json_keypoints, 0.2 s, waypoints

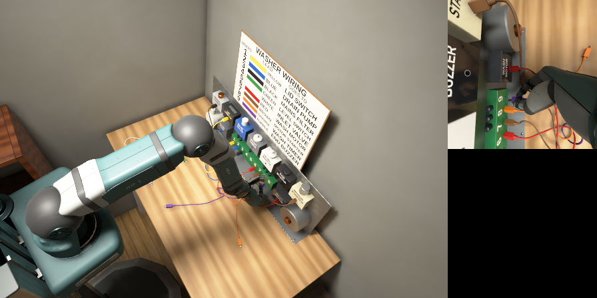R 668 -140 90, 83 28 -48, -23 -61 -76, 0, tips 14 36 124, 18 56 125, 7 45 62. Base. Camera 110 -425 1134, 44 40 -80, 73 -68 7
{"arm": {"points": [567.9, -174.5, 147.1, 670.0, -134.4, 97.5, 665.4, -146.5, 82.3], "thumb": [14.4, 35.7, 123.6], "index": [17.9, 56.0, 125.3], "middle": [6.6, 45.4, 62.4]}, "base": [0.0, 0.0, 0.000]}

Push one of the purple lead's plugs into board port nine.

{"arm": {"points": [577.4, -177.3, 131.9, 679.6, -137.3, 82.4, 675.1, -149.5, 67.2], "thumb": [17.9, 58.9, 113.8], "index": [20.7, 31.5, 113.6], "middle": [6.6, 45.4, 62.2]}, "base": [0.2, 0.0, 0.001]}
